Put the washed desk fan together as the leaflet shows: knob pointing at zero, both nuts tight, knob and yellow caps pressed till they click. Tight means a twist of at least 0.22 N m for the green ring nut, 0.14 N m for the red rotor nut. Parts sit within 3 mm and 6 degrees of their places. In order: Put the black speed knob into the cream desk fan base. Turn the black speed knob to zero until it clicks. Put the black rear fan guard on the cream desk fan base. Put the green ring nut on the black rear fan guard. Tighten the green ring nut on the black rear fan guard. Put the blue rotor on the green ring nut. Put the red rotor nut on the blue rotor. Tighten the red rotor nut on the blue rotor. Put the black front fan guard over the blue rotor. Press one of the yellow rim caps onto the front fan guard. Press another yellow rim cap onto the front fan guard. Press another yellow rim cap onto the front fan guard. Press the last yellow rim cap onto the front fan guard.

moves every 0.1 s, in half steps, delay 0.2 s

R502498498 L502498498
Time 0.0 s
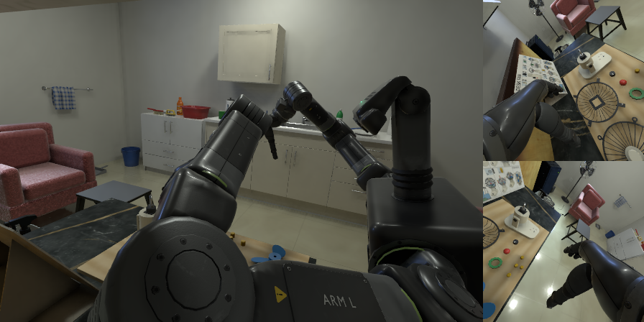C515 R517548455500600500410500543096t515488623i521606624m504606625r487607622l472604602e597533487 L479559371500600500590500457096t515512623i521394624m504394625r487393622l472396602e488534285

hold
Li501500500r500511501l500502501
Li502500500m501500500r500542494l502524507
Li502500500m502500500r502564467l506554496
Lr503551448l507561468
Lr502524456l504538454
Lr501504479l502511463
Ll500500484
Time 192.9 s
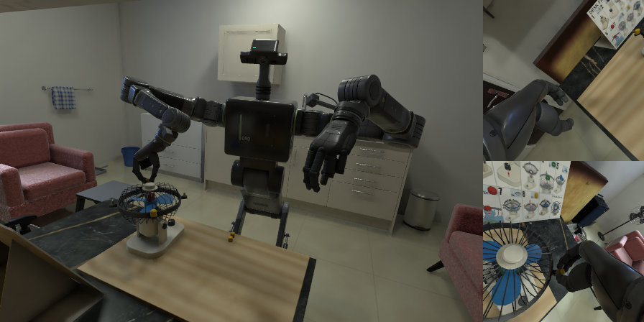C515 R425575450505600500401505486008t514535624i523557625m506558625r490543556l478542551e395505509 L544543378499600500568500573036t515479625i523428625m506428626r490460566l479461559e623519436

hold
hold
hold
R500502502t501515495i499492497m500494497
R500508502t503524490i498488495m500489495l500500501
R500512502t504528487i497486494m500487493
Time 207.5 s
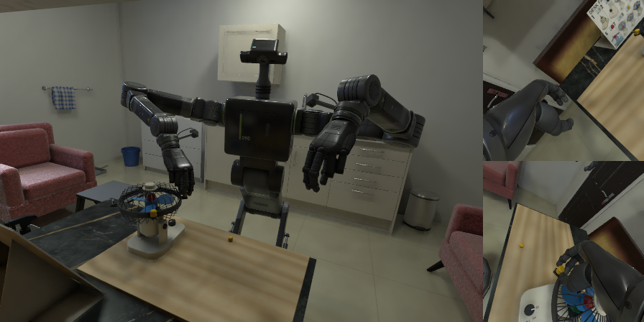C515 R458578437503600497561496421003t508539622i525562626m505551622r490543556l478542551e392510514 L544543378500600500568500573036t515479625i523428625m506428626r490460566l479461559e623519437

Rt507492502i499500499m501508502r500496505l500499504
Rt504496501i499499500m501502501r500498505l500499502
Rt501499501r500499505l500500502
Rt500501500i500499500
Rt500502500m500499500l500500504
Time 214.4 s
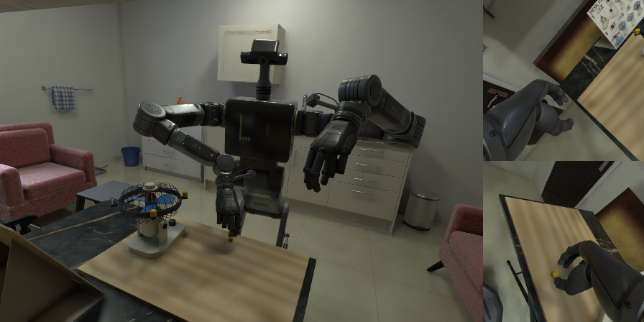C515 R498612437500600500525500403026t515526624i524567625m507567625r490540566l479539560e421528471 L544543378499600500568500573036t515479625i523428625m506428626r490460566l479461559e623519436

R498514502e500508500
Re500504500
hold
hold
hold
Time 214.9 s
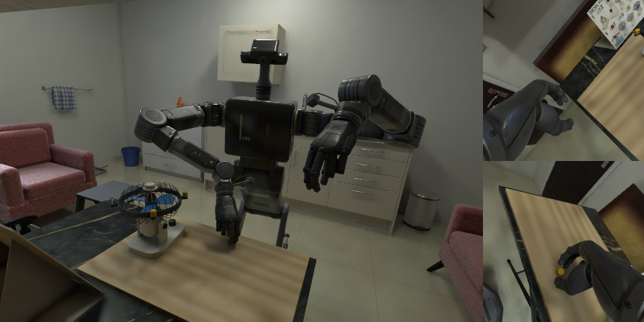C515 R498618437500600500525500403026t515526624i524567625m507567625r490540566l479539560e422532471 L544543378499600500568500573036t515479625i523428625m506428626r490460566l479461559e623519436

Rt500505500i500495500m500496500
hold
Rt500505500i500494500m500496500
Rt500504500i500494500m500495500
Rt500504500i500494500
Rt500504500i500494500m500495500
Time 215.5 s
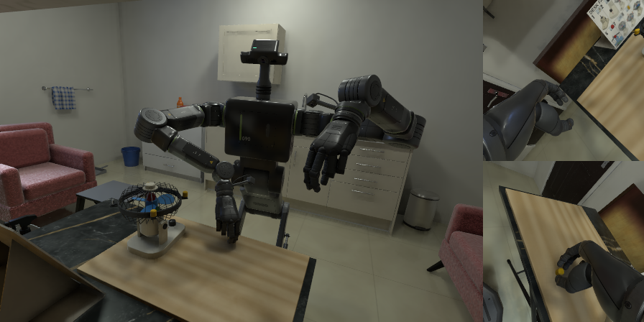C515 R498618437500600500525500403016t515531624i524562626m507563625r490540566l479539560e422532471 L544543378499600500568500573036t515479625i523428625m506428626r490460566l479461559e623519436

Rt500502500i499494500m500495500
Rt500500499i499499499m500495500
Rt501506498i499497498m499499499l500500499
Rt502512496i499496498m499499498r500500498l500500498
Rr500500497l501500497
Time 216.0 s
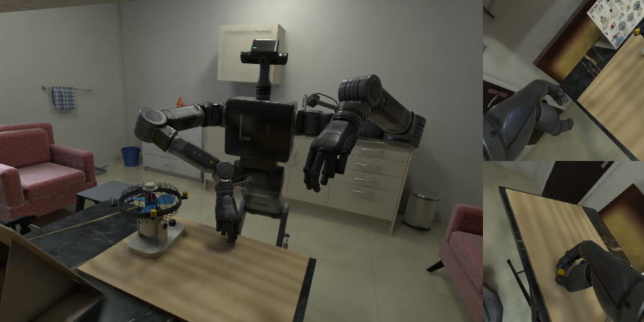C515 R498618437500600500525500403010t514532625i524556626m507557626r490540566l479539560e422532471 L544543378499600500568500573036t515479625i523428625m506428626r490460566l479461559e623519436

Ri499495499m500497499r500500497
R498494502t501508498i499493498m500496499r500500497l501501497
R498486502r500500497
R498472502t501508498m500496498r500500497l500500498
R496456502t501509498r500500497l500500498e492462503
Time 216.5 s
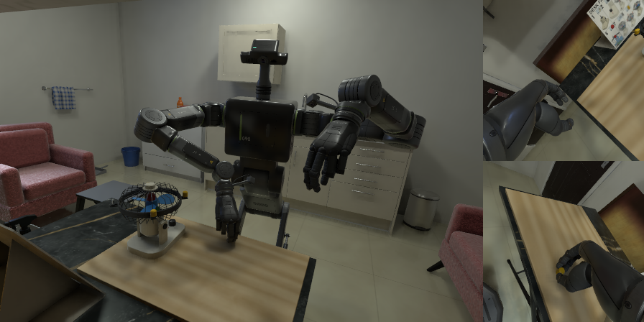C515 R498618437500600500525500403008t515535624i524557626m506558625r490540562l479539556e422532471 L544543378499600500568500573036t515479625i523428625m506428626r490460566l479461559e623519436

R484438497l500500498e483446511
R470424494t502510497r500501497l500501498e475434522
R453418491500502498500l500501498e458426539
R437416488500504500500e453424551
R425414485500504500500i498493497r499501499l500501499e450422565 Le500500500
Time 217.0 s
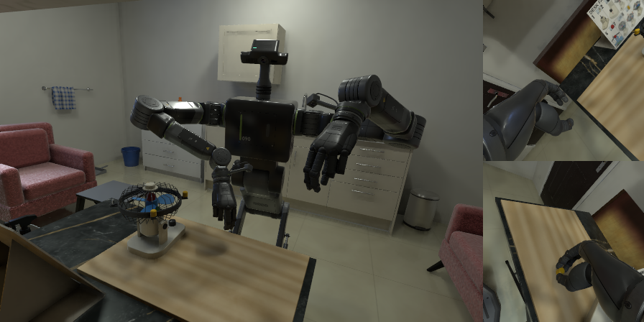C515 R494604436500600500525500403007t514535624i525557626m506558625r490540558l479540553e418522473 L544543378499600500568500573036t515479625i523428625m506428626r490460566l479461559e623519436

R421416483m500496498l500501499e453430571
R419416483500504500500t502510497r500501499e457430577
R419416483r500502499
R419416483500504500500t502511497
R419414481500504500500
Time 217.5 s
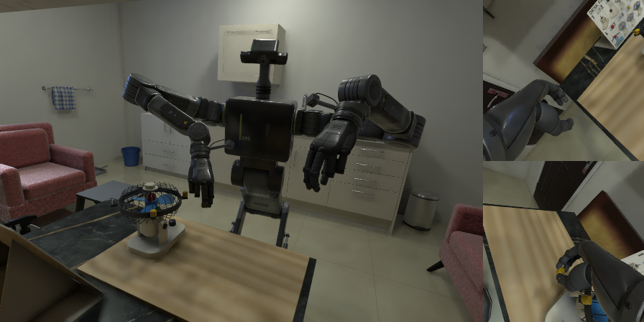C515 R475583432500600500522500402007t514535624i525556625m506558624r490541556l478541551e406503489 L544543378499600500568500573036t515479625i523428625m506428626r490460566l479461559e623519437

R419418483
R419424483502504500500i498492497e474498558
R419436483t503512496m500495498
R419454483500504500500
R419470483
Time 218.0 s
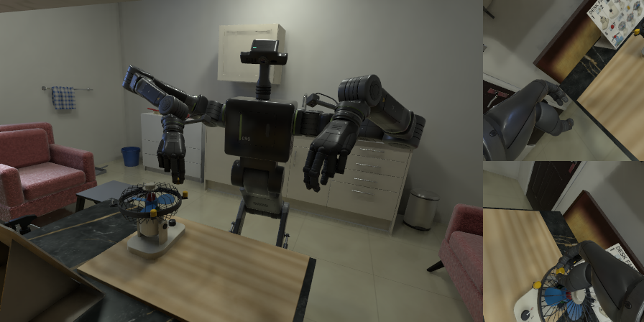C515 R454562427501600500518500402007t514536624i525556625m506558624r490543556l478541551e399495508 L544543378499600500568500573036t515479625i523428625m506428626r490460566l479461559e623519436

R419484483500504502500
R421498483
R421508483500504502500
R419522483e491520511
R419542483500504500500e492524503
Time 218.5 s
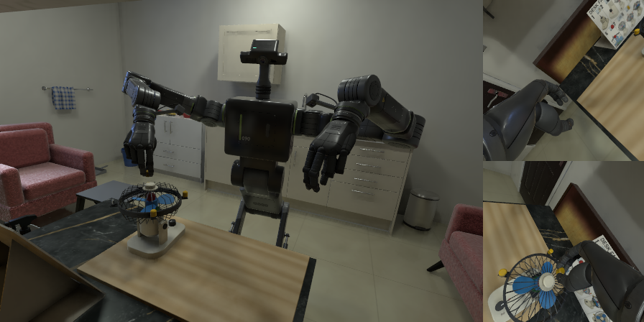C515 R433558422500600500516500401006t514536624i525556625m507558625r490543556l478541551e394500516 L544543378499600500568500573036t515479625i523428625m506428626r490460566l479461559e623519436

R425554483498504500500e492530499
R433554486498504500500e494528494
R449540491
R468520494
R484506497
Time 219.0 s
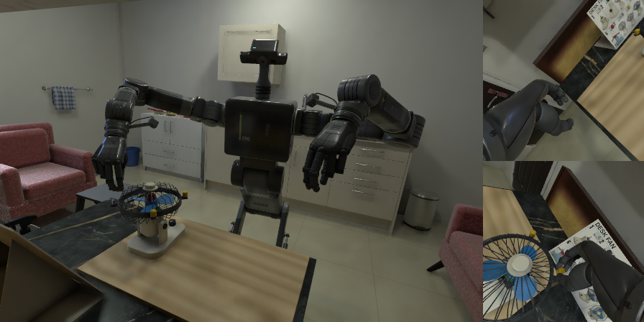C515 R414569418501600500513500401006t514536624i525556625m507558625r490543556l478541551e392506517 L544543378499600500568500573036t515479625i523428625m506428626r490460566l479461559e623519436

R494498500
hold
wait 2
R500504502498502498500
R500512504494502496500
R500516506494500494500
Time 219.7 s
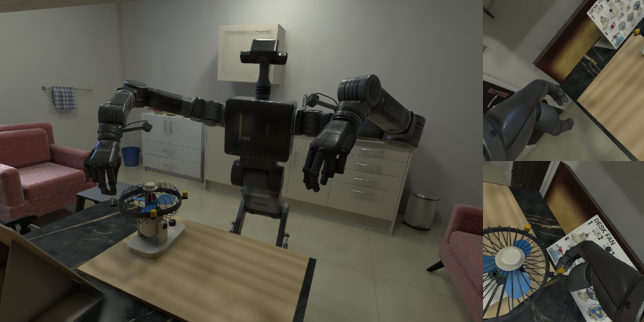C515 R411571417500600500513500401006t514536624i525556625m507558625r490543556l478541551e392508517 L544543378499600500568500573036t515479625i523428625m506428626r490460566l479461559e623519437

R500516506494500494500
R500512504
R502510502
R502506502
R502506502
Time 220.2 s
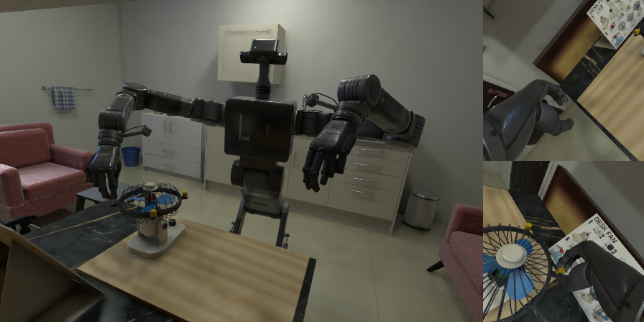C515 R411575418504600495512495401006t514536624i525556625m507558625r490543556l478541551e391511519 L544543378499600500568500573036t515479625i523428625m506428626r490460566l479461559e623519437

Rt504511496i497492497
R500500502
hold
hold
R500502502t503520493i498488496m499493497
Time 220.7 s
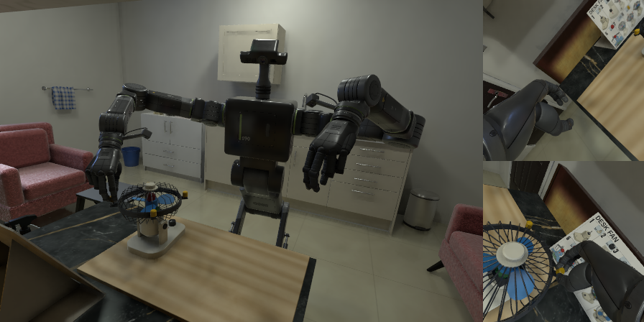C515 R411577418504600495512495401007t515535624i524556625m507558624r490543556l478541551e391512518 L544543378499600500568500573036t515479625i523428625m506428626r490460566l479461559e623519437

R500508502t504528488i497483493m499488494
R500512502t504529487
R502514502i495483492
R502512502m499487494
R502514502t506527488
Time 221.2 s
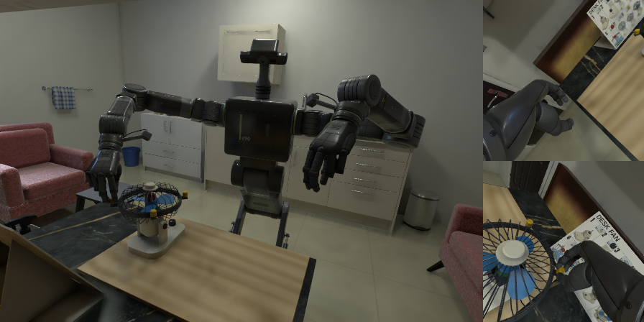C515 R411578418504600495512495401004t515537623i526555625m506558624r490543556l478541551e391512518 L544543378499600500568500573036t515479625i523428625m506428626r490460566l479461559e623519437

R500514502
R498512502500500500500
R498508502
R498504502
R498498502
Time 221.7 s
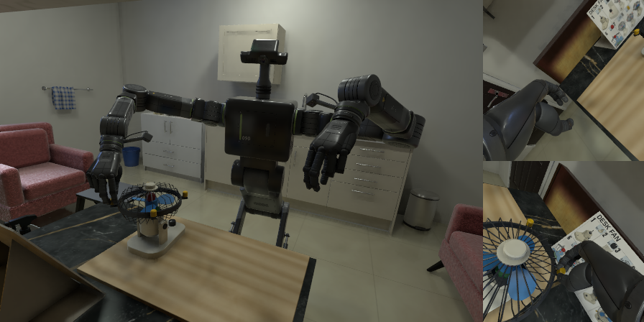C515 R411579417504600494512494401005t513537624i523555625m506557624r490543556l478541551e391513518 L544543378499600500568500573036t515479625i523428625m506428626r490460566l479461559e623519436

R498494502
hold
hold
hold
R500494502500498500500t504515495i498492497m500493497
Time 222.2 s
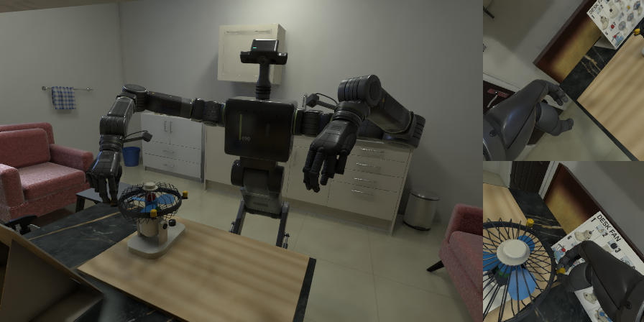C515 R411579418504600495512494401005t513537624i523555625m506558625r490543556l478541551e391513518 L544543378499600500568500573036t515479625i523428625m506428626r490460566l479461559e623519436

Rt500499500i500499500m500499500
R500494502500496500500i500501500m500501500
Rt500499500i500501500m500502500
R500494502500498500500t500499499i499502499m500502499
R500486502t500498500i499502500m500502500
R500472502t501495500i500506499m500505500r500500503l500500502
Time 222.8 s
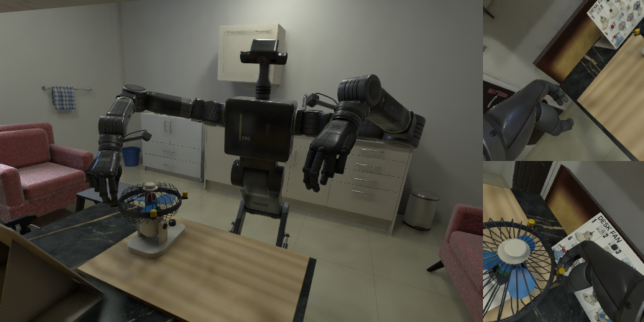C515 R411578418504600495514495401009t513534624i524558626m506560625r490543556l478541551e390513518 L544543378499600500568500573036t515479625i523428625m506428626r490460566l479461559e623519436

R500460502i500506499m500505500r500499504l500499503
R500470502t502497501i500505500m500502500r500497505l501498506
Ri500502500r500498505
Rr500500504l500500503
Ri500499500r500501503l500500502
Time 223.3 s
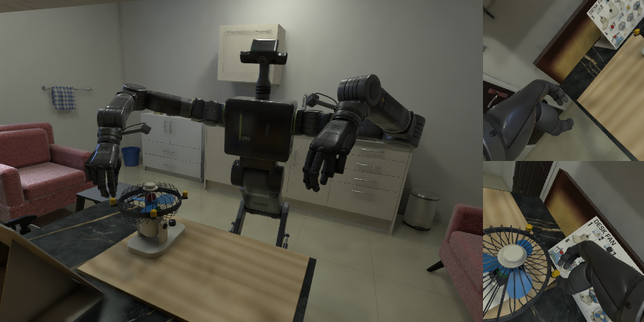C515 R411572418504600495514494401021t514529624i523565625m506565625r490541560l478540554e390512519 L544543378499600500568500573036t515479625i523428625m506428626r490460566l479461559e623519437

R502498502r500500502l500500502
R494484506t500495499i500505500m500506500r500500502e500492506
R483462513t500489499i500511500m500511500e499488516
R462446525t500486500i500514500m500514500r500499501e494494534
R436444540r500499501e491504549
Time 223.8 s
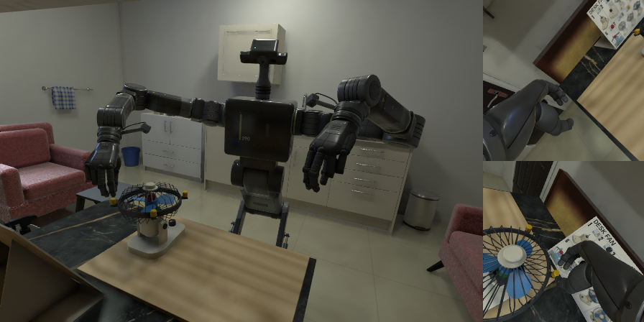C515 R411572418504600495514495401022t515528625i523565625m506565625r490541565l478540559e390511520 L544543378500600500568500573036t515479625i523428625m506428626r490460566l479461559e623519436

R419458549e491508551
R419480551
R435492540
R460498525
R483498511
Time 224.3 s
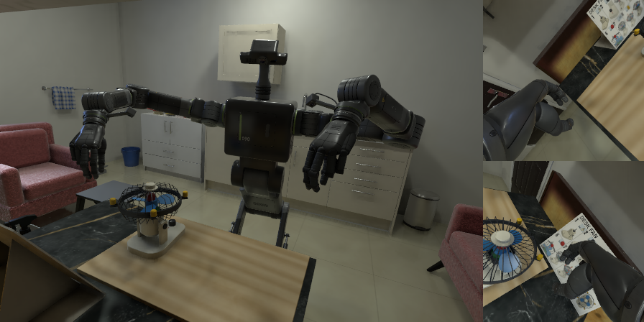C515 R395561427504600495514494401050t515515625i523579625m506579625r490540566l478540559e389512531 L544543378499600500568500573036t515479625i523428625m506428626r490460566l479461559e623519436

R496498504
hold
hold
hold
hold
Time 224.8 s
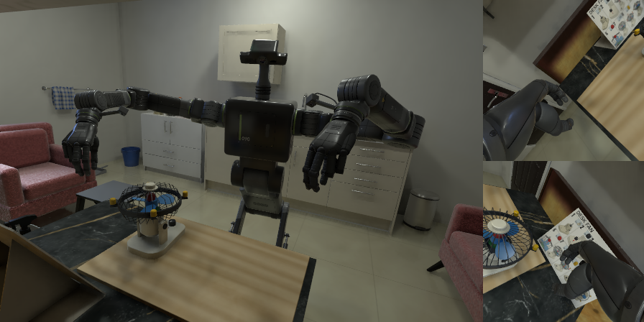C515 R389561430504600495514495401050t515514625i523579625m506579625r490540566l478540559e388514534 L544543378500600500568500573036t515479625i523428625m506428626r490460566l479461559e623519436

hold
R504498502
hold
hold
hold
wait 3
